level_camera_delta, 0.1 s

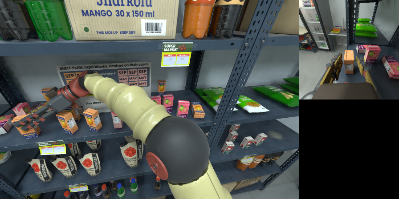R -467 315 355, -84 43 -33, -37 -3 93, 48. Base. Head -10 32. Camera 400, 0 53 85, 100 0 0

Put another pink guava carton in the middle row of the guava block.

R504497502 B500500500 E500501
